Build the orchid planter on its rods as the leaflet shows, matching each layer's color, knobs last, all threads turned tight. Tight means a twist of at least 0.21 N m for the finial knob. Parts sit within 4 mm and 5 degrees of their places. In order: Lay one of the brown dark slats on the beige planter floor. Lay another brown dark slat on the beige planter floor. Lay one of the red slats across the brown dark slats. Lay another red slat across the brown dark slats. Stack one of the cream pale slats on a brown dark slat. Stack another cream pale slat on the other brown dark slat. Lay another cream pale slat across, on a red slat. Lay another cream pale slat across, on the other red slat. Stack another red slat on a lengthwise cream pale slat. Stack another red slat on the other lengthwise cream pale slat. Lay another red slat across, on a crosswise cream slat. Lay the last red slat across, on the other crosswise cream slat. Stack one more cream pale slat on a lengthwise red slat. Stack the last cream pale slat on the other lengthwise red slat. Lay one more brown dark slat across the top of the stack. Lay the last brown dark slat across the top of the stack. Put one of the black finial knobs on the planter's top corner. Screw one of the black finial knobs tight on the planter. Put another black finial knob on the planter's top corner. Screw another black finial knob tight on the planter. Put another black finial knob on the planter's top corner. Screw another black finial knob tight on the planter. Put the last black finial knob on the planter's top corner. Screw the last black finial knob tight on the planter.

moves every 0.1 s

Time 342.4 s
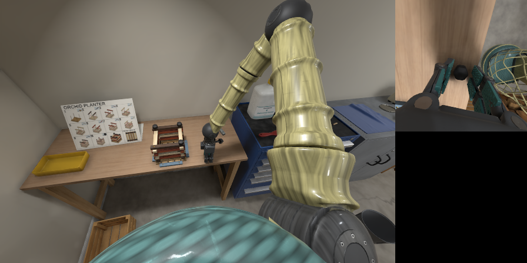C546 R519686378500600500502500400042e566518376 E473546

hold
R500500500500500500460
R500500500500500500460
R500500500500500500460
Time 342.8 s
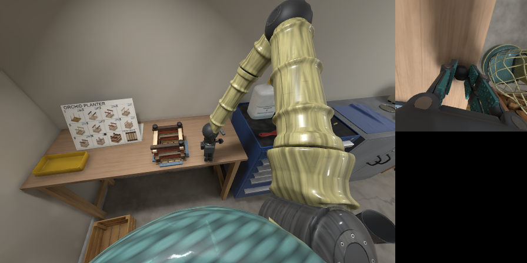C546 R519686378500600500502500400027e566518376 E473546

hold
R499498499
R499494499
R499488500
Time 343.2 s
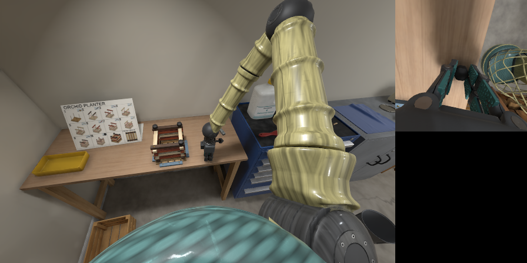C546 R518685378500600500502500400026e567517376 E473546

R498478500500499500500
R496468499500496500500
R489460498500482500500
R482455499500468500500
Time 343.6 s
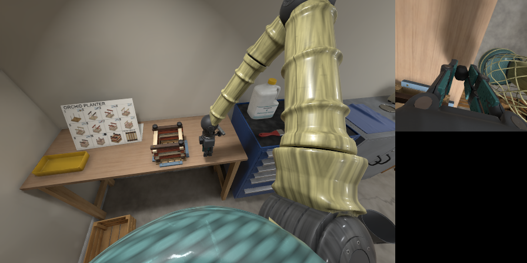C546 R516672378499600500514500401026e571508370 E473546

R478452499500461499500
R476451499499459499500
R470452499499456500500
R462454498499454500500
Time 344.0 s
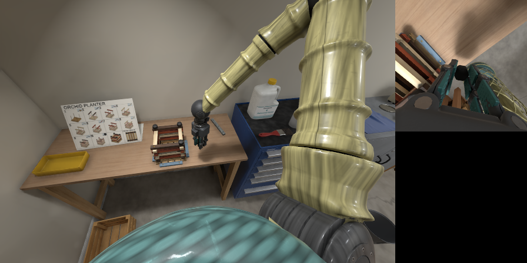C546 R506651378500600500569500427026e580500363 E473546

R453463498500453500500
R443473498500452500500e479504509
R439485497499452500500e466509515
R437494497499452500500e460514518
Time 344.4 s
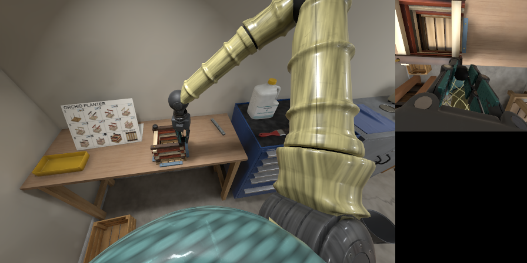C546 R483638377501600500600499490026e572501366 E473546

R437499497500453501500e458520519
R437501497500453502500e457520517
R439501497500454501500
R441501496500456501500
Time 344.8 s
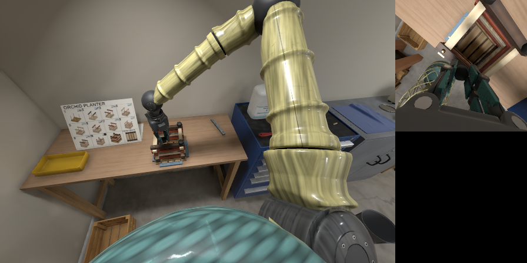C546 R453638376501600500577499564026e552509373 E473546

R448503497500461501500
R459506498500468501500
R472508499500477501500e477515506
R485510499500485501500e486510503
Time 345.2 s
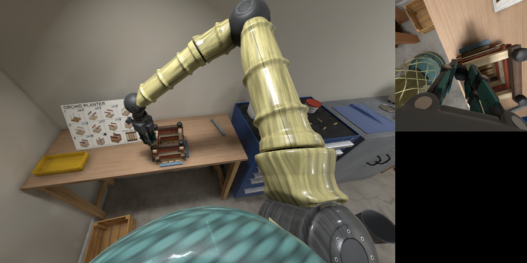C546 R438641375501600500544500590026e539518377 E473546

R493507499500492501500
hold
hold
hold
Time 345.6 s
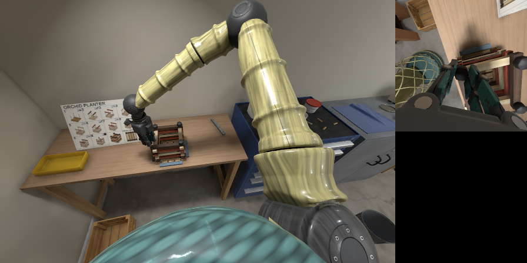C546 R437642375500600500540500592026e537519377 E473546

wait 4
R500500500
hold
hold
R501500499
R503500499
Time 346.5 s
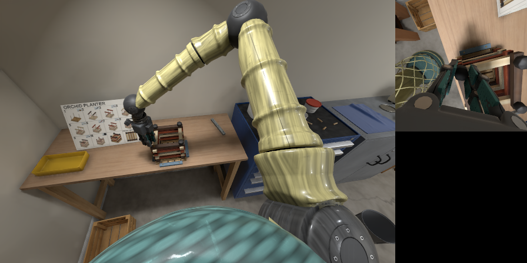C546 R437642375500600500540500592026e537519377 E473546

R505500498
R506501498
R506501498
R505500498
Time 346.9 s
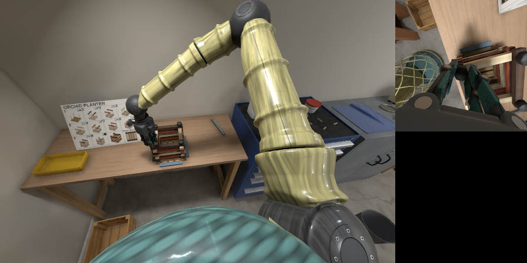C546 R440642374500600500540500592026e539518377 E473546

R505500498
R505501499
R504503499
R503504499
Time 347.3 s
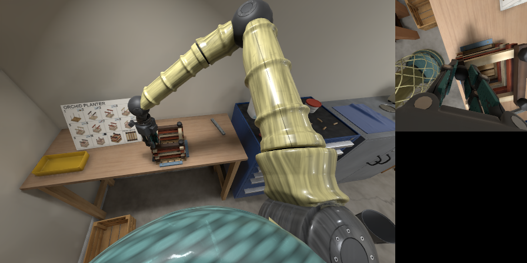C546 R442643374500600500540500592026e541518378 E473546

R501505499
R500505500
R500506500
R500506500
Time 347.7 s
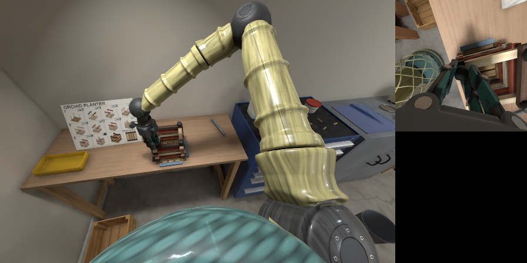C546 R442645374500600500540500592026e540520378 E473546

R500505500
R500500500
hold
hold
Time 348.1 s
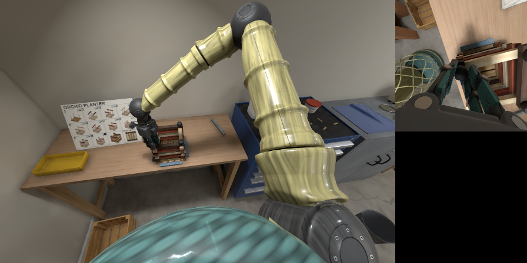C546 R442645374500600500540500592026e540520378 E473546

hold
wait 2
R500500500500523500500
R500501500500545500500
R500501500500554500500e486482490
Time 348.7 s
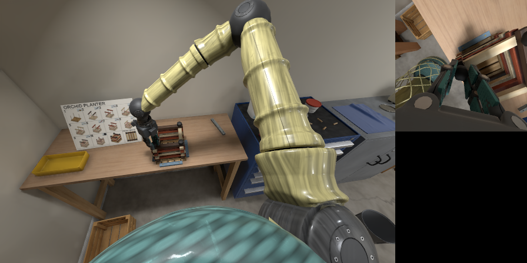C546 R442645374500600500559500581026e539517377 E473546

R500501500500555500500
R500502500501555499500
R500502500501555499500e481480486
R500502500500555500500e479478484
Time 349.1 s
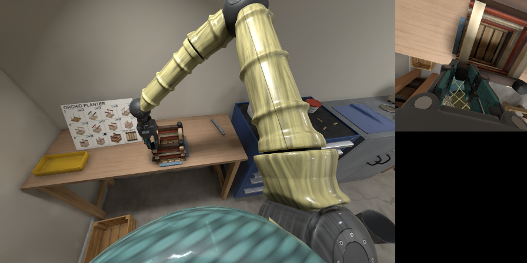C546 R442645374500600500599500512026e532509372 E473546

R500502500500556499500
R500502500500557499500e474478480
R500502500501558499500
R500501500501557499500e470478476
